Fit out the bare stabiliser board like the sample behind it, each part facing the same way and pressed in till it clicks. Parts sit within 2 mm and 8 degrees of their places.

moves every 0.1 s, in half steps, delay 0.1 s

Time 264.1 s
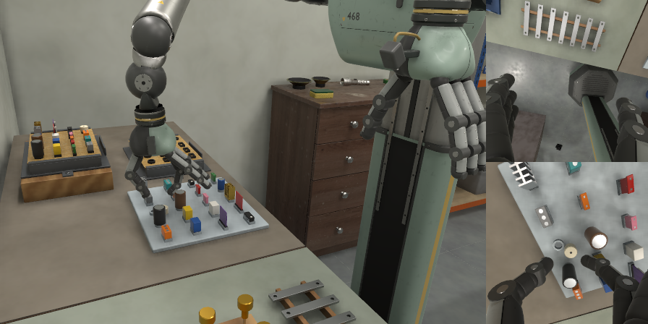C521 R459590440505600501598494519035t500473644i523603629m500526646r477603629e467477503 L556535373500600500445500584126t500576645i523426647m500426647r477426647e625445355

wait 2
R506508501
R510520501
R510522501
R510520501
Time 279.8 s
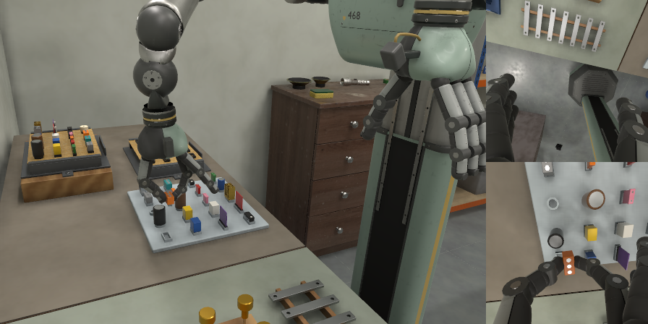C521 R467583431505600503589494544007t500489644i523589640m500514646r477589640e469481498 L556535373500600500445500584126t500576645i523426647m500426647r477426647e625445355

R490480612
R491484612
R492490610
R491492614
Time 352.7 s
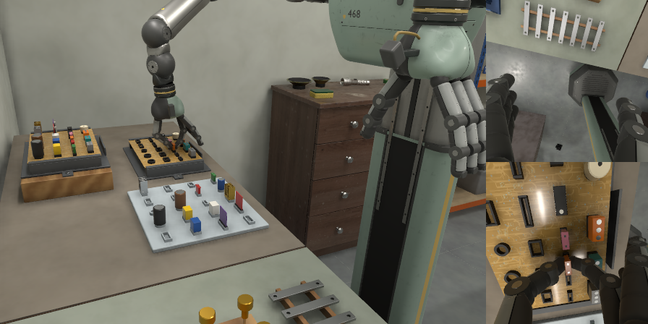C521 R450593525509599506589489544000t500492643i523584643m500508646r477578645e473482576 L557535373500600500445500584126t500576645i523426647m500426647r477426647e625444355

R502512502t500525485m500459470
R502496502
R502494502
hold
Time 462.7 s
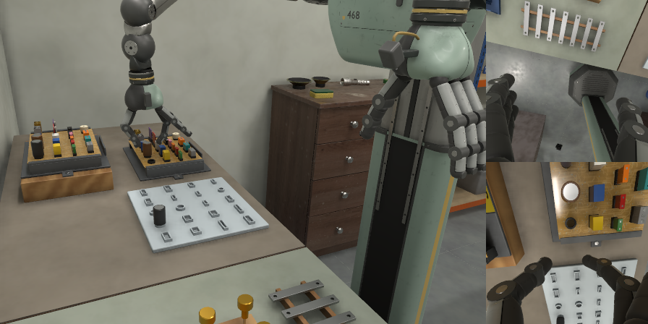C521 R443579486503600503590496544039t500471645i523602630m500528646r477601631e463475546 L556535373500600500445501584126t500576645i523426647m500426647r477426647e625445355

R534498403r500504496
R532498405r500504496
R531500401
R531504401r500503498e504506405
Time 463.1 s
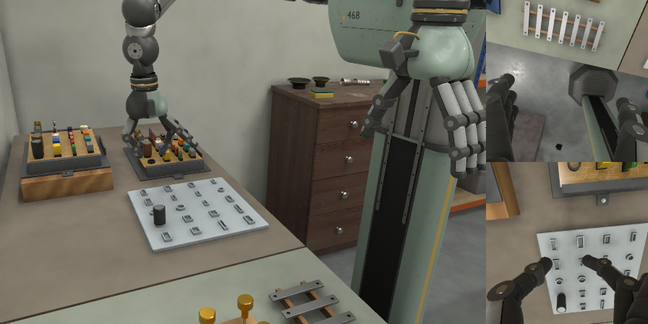C521 R450578465504600503590495544039t500471645i523602629m500528646r477600632e462476527 L556535373500600500445501584126t500576645i523426647m500426647r477426647e625445355

R531506401e511506402
R530510405r500503497
R530514407
R527516414498500502500
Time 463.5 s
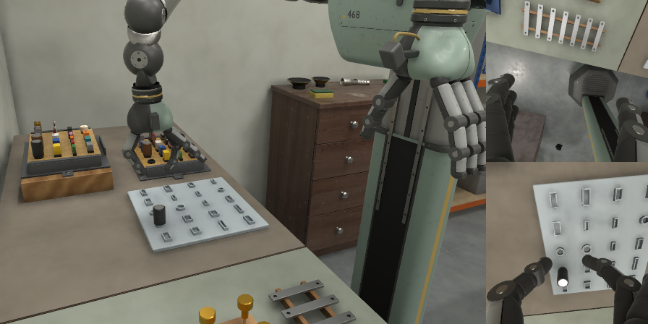C521 R458581443504600503590495544039t500471645i523602629m500528646r477602629e466479507 L556535373500600500445500584126t500576645i523426647m500426647r477426647e625444355

R523524428
R516528452
R509526475
R503524494
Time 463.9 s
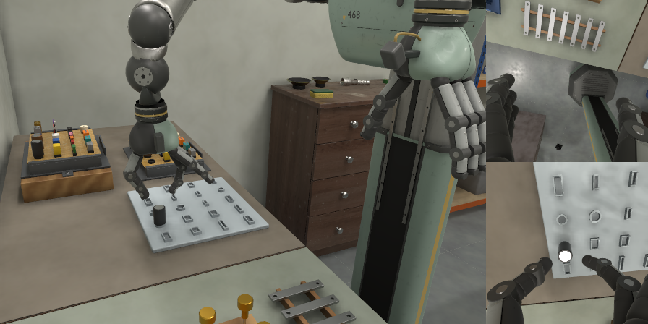C521 R462586429504600503590495544039t500471645i523602629m500528646r477603629e471483494 L556535373500600500445500584126t500576645i523426647m500426647r477426647e625444355

R500514502
R501504504
hold
hold
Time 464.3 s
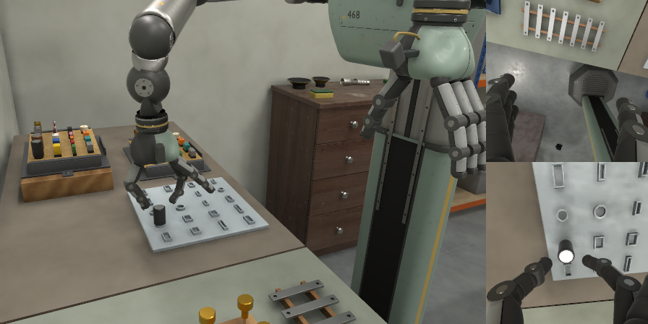C521 R463589429504600502590496544039t500471645i523602629m500528646r477603629e471485494 L556535373500600500445500584126t500576645i523426647m500426647r477426647e625444355

hold
hold
R501498506
R501500506
hold
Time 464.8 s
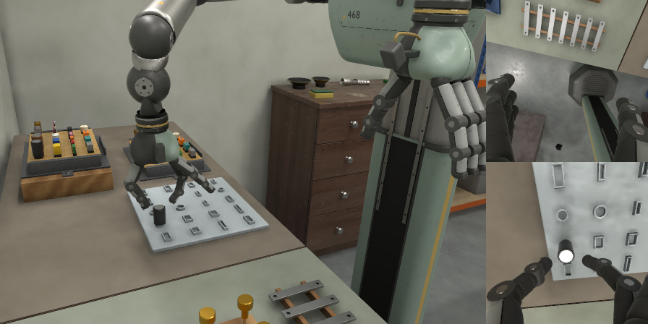C521 R462589429504600502590496544039t500471645i523602629m500528646r477603629e471485494 L556535373500600500445500584126t500576645i523426647m500426647r477426647e625444355

hold
hold
R499508504t500503500m500497500
R499516504t500504500m500496500
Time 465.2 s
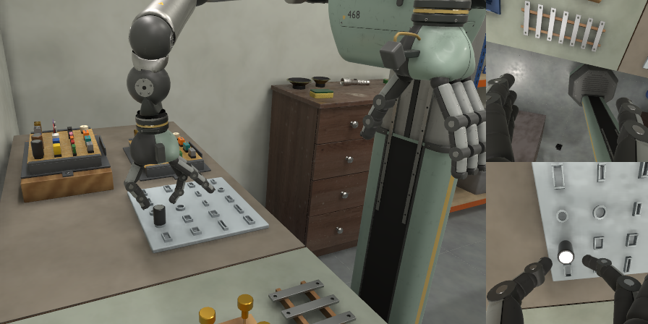C521 R462590429504600502590496544038t500472645i523602629m500527646r477603629e471485494 L556535373500600500445500584126t500576645i523426647m500426647r477426647e625444355

R500518502t500504500m500496500
R500514502t500504500m500496500
R501510504t500504500m500496500
Rt500504500m500496500
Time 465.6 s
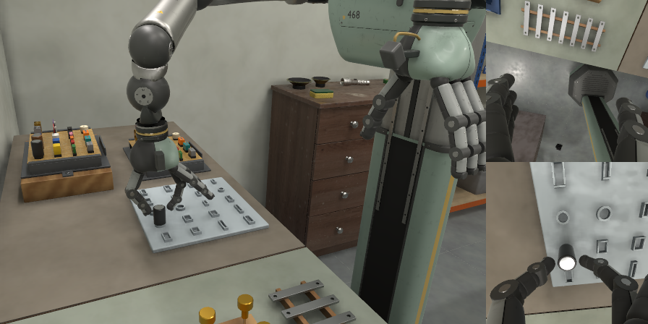C521 R462593429504600502590496544029t500476645i523602629m500522646r477603629e471487494 L556535373500600500445500584126t500576645i523426647m500426647r477426647e625444355

Rt500504500m500496500
Rt500504500m500496500
Rt500504500m500496500
Rt500503499m500495498r500499501
R500496502t500512495i500497503m500481492r500495504
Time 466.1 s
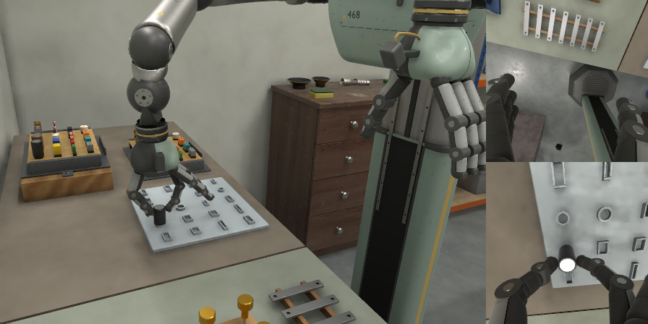C521 R462594429504600502590496544022t500480645i523602629m500519647r477603629e471487494 L556535373500600500445500584126t500576645i523426647m500426647r477426647e625444355

R500488502t500522490i500495504m500467483r500494505
R501478504t500528485i500494505m500459475r500494505
R498464516i500494505r500494505
R496452531t500528486i500494505r500494505
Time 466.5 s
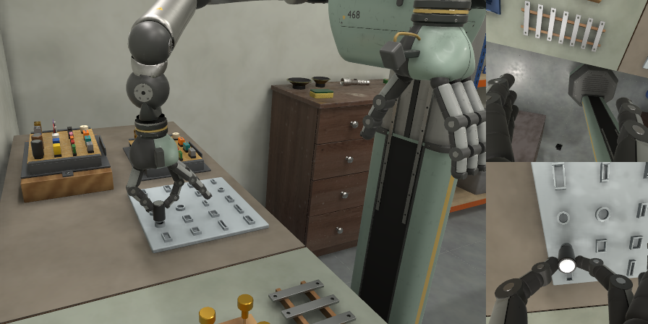C521 R462589430504600502590496544018t500482644i523597634m500517645r477596634e470485496 L556535373500600500445500584126t500576645i523426647m500426647r477426647e625444355

R487452556t500523490i500493505m500466482r500493505
R480458581t500517493i500493504m500474488r500493504e471466574
R477466598t500512496i500493504m500481493r500493504e473466588
R475472602i500493504r500493504e478476594
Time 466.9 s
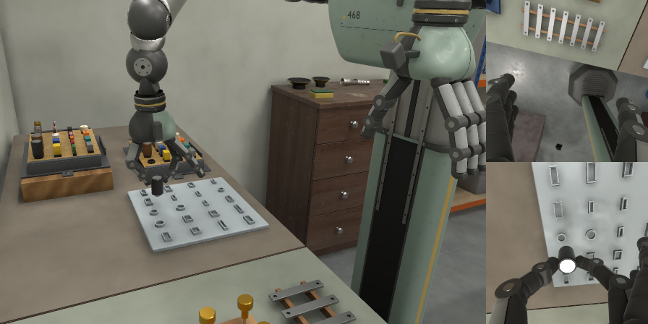C521 R457580445503600502590497544019t500481644i523588639m500518646r477588640e464477512 L556535373500600500445500584126t500576645i523426647m500426647r477426647e625445355

R473480604i500493504m500480492r500493504
R474486606i500493504r500493504
R472488607500500498500i500493503r500494503
R473492604
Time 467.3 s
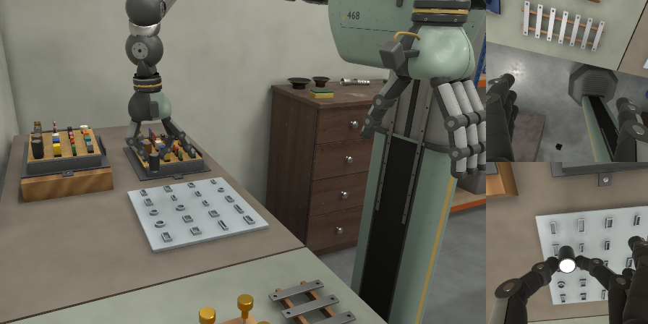C521 R450577467503600502590496544019t500481644i523581644m500518646r477580644e462475533 L556535373500600500445500584126t500576645i523426647m500426647r477426647e625445355

R472498607
R473502604
R473506602e514498577
R474512596e515500569
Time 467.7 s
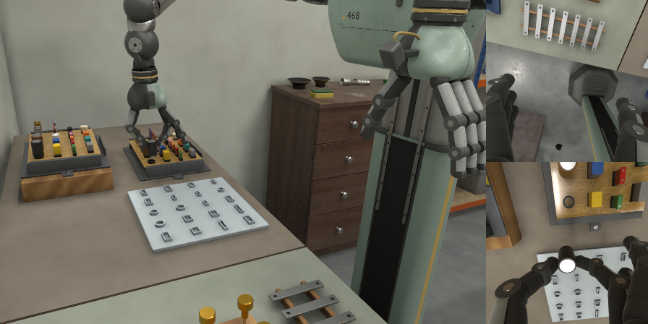C521 R444577489503600502590496544019t500481644i523578645m500518646r477579645e464475552 L556535373500600500445500584126t500576645i523426647m500426647r477426647e625445355

R480520577e513508551
R485526554e508512529
R492528531e502510512
R499522510
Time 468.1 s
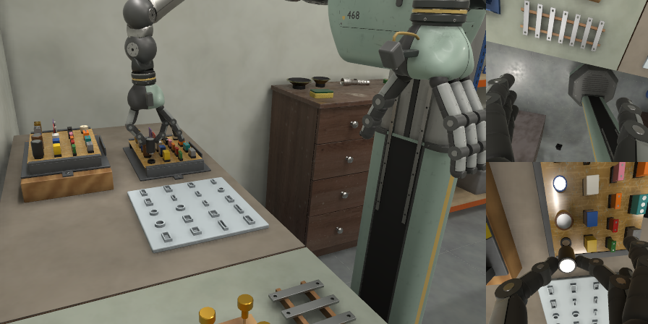C521 R439583502504600502590496544019t500481644i523578645m500518646r477579645e466476560 L556535373500600500445501584126t500576645i523426647m500426647r477426647e625445355

R502512500
R502502500
hold
hold
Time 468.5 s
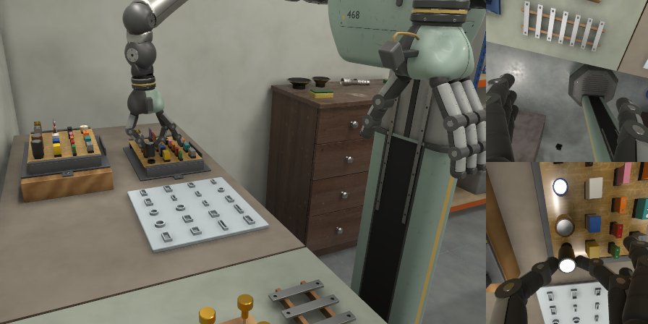C521 R440584502504600502590496544019t500481644i523578645m500518646r477579645e466477560 L556535373500600500445500584126t500576645i523426647m500426647r477426647e625444355

hold
R502498500
R502498498
hold
hold
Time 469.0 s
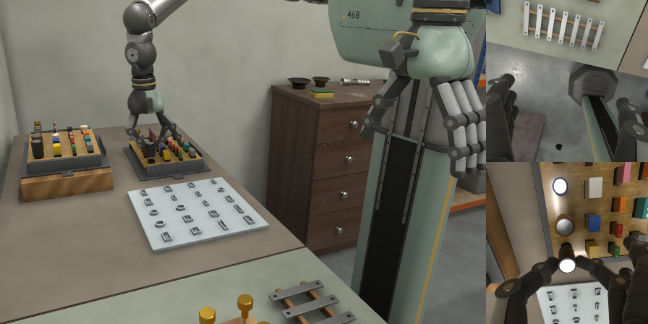C521 R440584502504600502590496544019t500481644i523578645m500518646r477579645e466477560 L556535373500600500445500584126t500576645i523426647m500426647r477426647e625444355

hold
R504502501t500517493m500473487
R504506501t500519492m500472486r500499500
R502508500m500471486
R500508500
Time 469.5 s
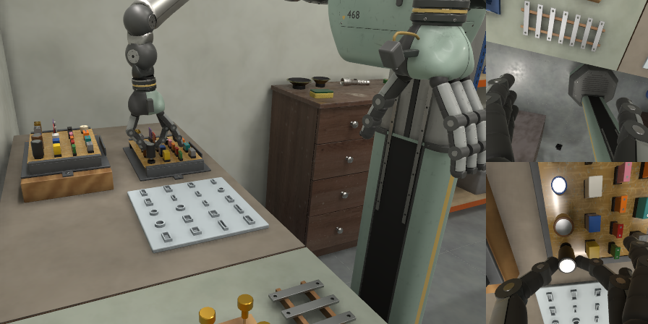C521 R440586502504600502590496544019t500481644i523578645m500517646r477578645e466478559 L556535373500600500445501584126t500576645i523426647m500426647r477426647e625444355

R502508502
R502506500
R502506500t500521491m500469484
Rt500525488m500463479
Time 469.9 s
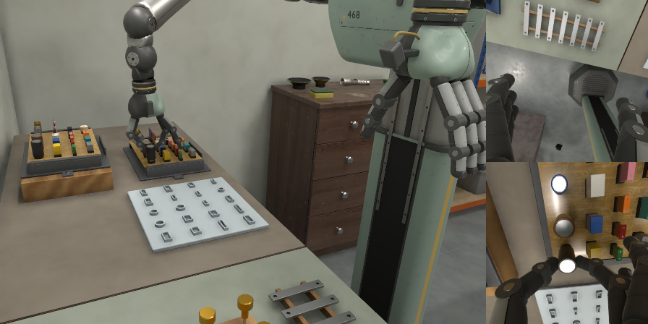C521 R440587501504600502590496544018t500481644i523578645m500517646r477577645e466478559 L556535373500600500445500584126t500576645i523426647m500426647r477426647e625444355

R502500502t500529485m500459474
R502498502t500532482m500454468
Rt500535479m500451463
Rt500530484i500498501m500455470r500498501
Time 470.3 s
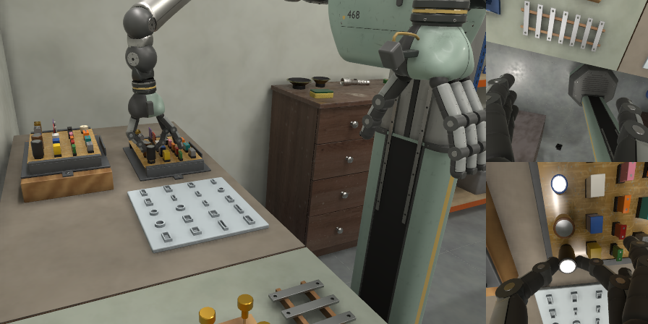C521 R440587502504600502590496544017t500482644i523578645m500517645r477577645e466478559 L556535373500600500445501584126t500576645i523426647m500426647r477426647e625444355

Rt500525488i500495502m500462477r500494502
Rt500519492m500469484r500495502
Rt500517493i500498501m500471486r500498501
R500498502i500501500r500502499
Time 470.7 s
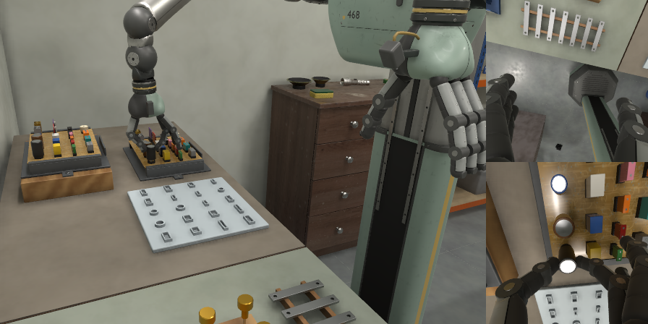C521 R440587502504600502590496544018t500482644i523574646m500517646r477573647e466478559 L556535373500600500445500584126t500576645i523426647m500426647r477426647e625444355

R501498504
R501500504i500502499r500503499
R500502502
R500512502
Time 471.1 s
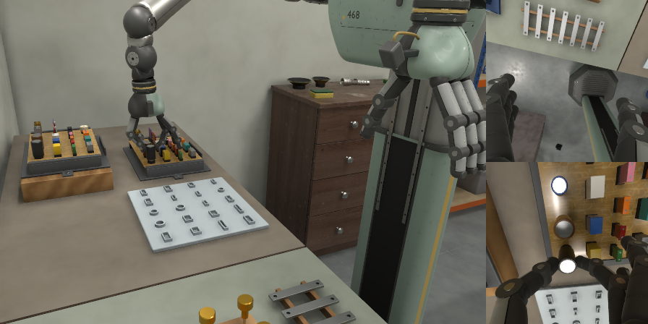C521 R440587502504600502590496544018t500482644i523576646m500517646r477576646e466478559 L556535373500600500445500584126t500576645i523426647m500426647r477426647e625444355

R502522502t500522490i500502500m500466482r500501500
R502528502t500526487m500461476
R501528504t500530484i500501500m500456471
R501512504t500533481m500453467
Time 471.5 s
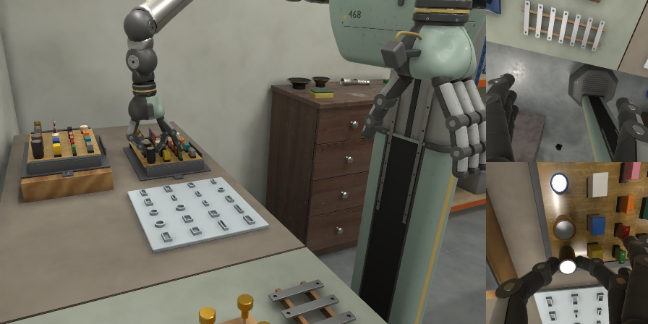C521 R440589502503600502590496544017t500483643i523578645m500518645r477578645e466479559 L557535373500600500445500584126t500576645i523426647m500426647r477426647e625444355

R503498504t500535478m500449461
R502496502t500537477m500447458
R502496502
Rt500534480m500451464
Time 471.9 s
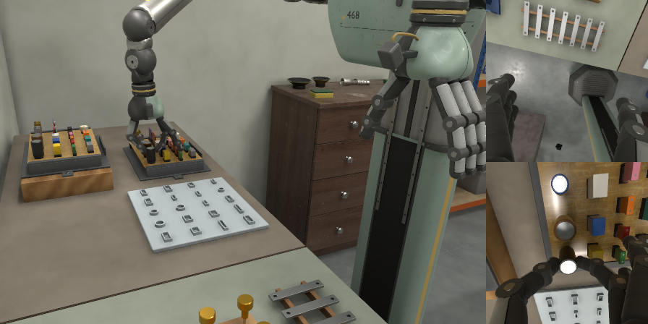C521 R440588502504600502590495544017t500483643i523578645m500517645r477578645e466479559 L556535373500600500445501584126t500576645i523426647m500426647r477426647e625445355

Rt500529484i500498501m500456471r500498501
Rt500521490m500467483
R502498502t500508497i500499500m500488496r500499500
Rt500500499i500501499m500499500r500501499
R502500502t500499500m500500499
Rm500500499
R500498502i500501500r500501500
